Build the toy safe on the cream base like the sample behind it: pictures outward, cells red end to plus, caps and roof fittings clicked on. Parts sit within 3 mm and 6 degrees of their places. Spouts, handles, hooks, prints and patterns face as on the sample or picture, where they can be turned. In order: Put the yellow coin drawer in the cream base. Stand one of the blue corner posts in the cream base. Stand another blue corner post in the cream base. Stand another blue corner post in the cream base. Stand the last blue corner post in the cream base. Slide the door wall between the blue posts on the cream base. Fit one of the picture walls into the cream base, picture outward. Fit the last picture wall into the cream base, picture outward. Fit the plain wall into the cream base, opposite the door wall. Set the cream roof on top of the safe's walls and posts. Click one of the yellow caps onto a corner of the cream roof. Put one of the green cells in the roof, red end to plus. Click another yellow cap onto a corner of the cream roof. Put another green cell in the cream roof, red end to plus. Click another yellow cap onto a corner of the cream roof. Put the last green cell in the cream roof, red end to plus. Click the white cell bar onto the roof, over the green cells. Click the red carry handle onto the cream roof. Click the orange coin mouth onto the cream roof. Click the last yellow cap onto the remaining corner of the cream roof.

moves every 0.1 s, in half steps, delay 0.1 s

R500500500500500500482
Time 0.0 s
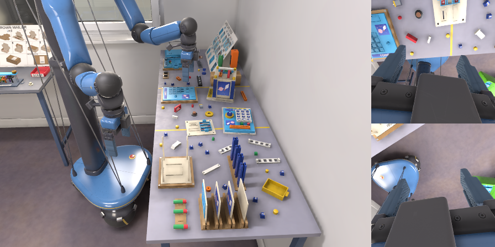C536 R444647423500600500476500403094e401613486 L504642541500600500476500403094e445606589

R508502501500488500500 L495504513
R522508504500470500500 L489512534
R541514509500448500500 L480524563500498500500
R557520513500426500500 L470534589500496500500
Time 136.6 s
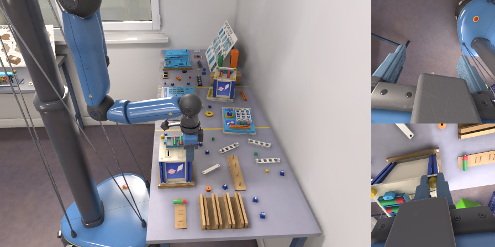C536 R504671433500600500504500400016e426624448 L376661620500600500529500404094e398624547

hold
hold
hold
R500484500
R500468500500496500538
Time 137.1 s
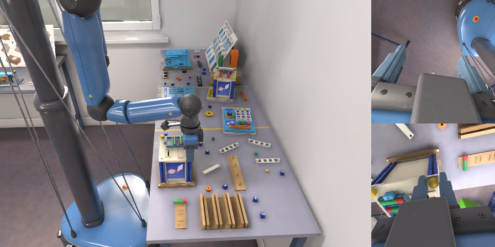C536 R504671433500600500503500400024e426624448 L376661621500600500529500404094e398624547

R499470497500482500500
R497478492500464500500
R493482478500444500500
R487488461499426502500
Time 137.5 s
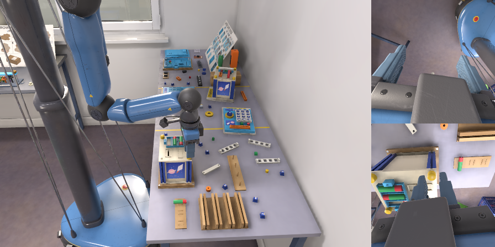C536 R503665431500600500523500403032e427624448 L376661621500600500529500404094e398624547

R482510442500418500500
R475536431500414500500
R475562435498414499500
R478580445498414499500
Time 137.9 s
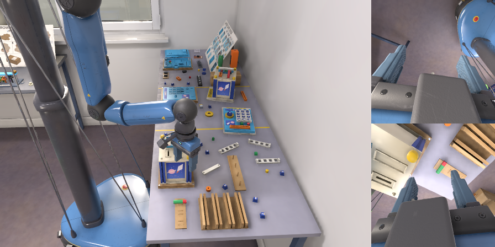C536 R499669418500600501576501435062e427624448 L376661620500600500529500404094e398624547

R482588457498416499500
R485588466498422499500
R488572476498438499500
R492548486498458499500
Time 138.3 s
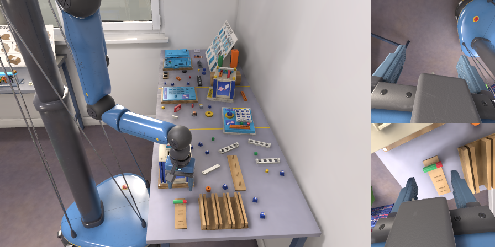C536 R495689409500600500600500495062e426624449 L376661621500600500529500404094e398624547

R496524494500478500500
hold
hold
hold
R500528500
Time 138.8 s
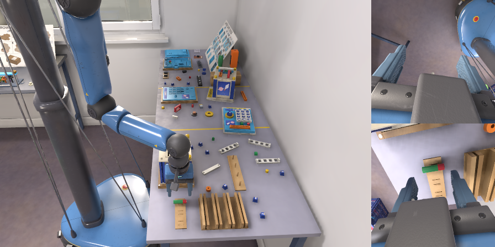C536 R494692408500600500600500504062e426624449 L376661621500600500529500404094e398624547

R501554498
R501552498
R500536500498500499474
R500518500
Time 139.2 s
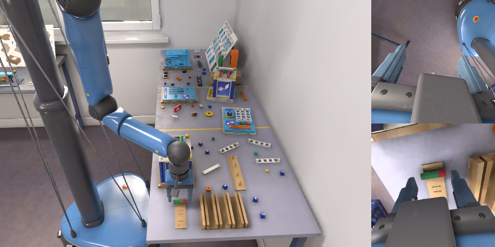C536 R494701408500600500600500504062e428624448 L376661621500600500529500404094e398624547

R500506500
R500500500
hold
hold
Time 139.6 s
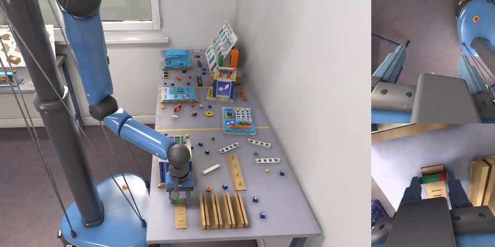C536 R494704408500600500600500504048e428624448 L376661621500600500529500404094e398624547

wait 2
R499478502500502500500
R499452504500508500500
R498424512502528501500
R495402524502552501500
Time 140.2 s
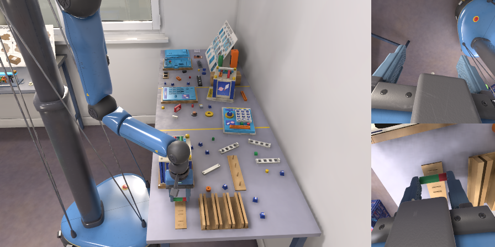C536 R494698408500600499600500501048e427624449 L376661620500600500529500404094e398624547

R495390536500568500500
R491388546500576500500
R491396558502580501500
R487408574502582501500
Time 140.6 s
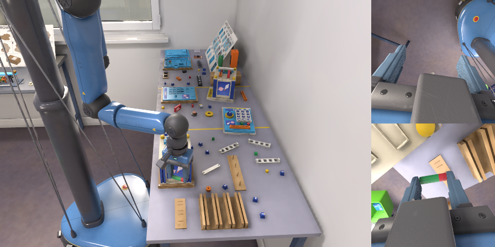C536 R493672417501600499586499449048e420624451 L376661621500600500529500404094e398624547

R483434590502580501500
R478464603502574501500
R475486604502570501500
R472502601502570501500
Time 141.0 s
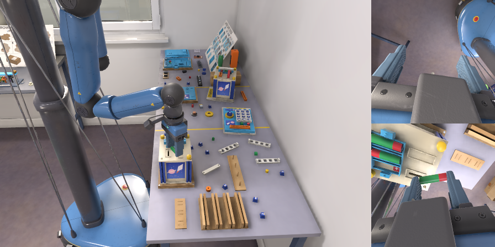C536 R489660435500600499549499413048e414623450 L376661621500600500529500404094e398624547

R474512584502560501500
R478516562503542499500
R488514536503522499500
R494506515502508501500
